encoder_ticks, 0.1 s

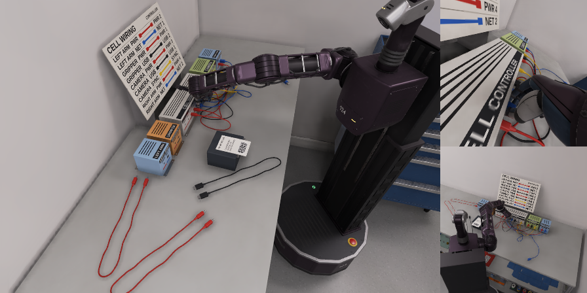R joints 101 -3 135 54 8 64 -62, 552 -402 53, 13 -13 -98, -66 -75 1, 10, tips 14 28 105, 21 50 106, 6 50 105, -9 36 47, -18 35 43. Torso joints 630. Base. Camera 795 551 831, -23 -64 -73, -94 34 0
3193,2017,3584,2665,2140,2771,1340,10,14,28,105,21,50,106,6,50,105,-9,36,47,-18,35,43,630,0,0,2048

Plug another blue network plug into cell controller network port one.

3202,2025,3608,2668,2111,2768,1354,10,14,26,105,21,52,106,6,52,105,-9,36,47,-18,35,43,634,0,0,2048
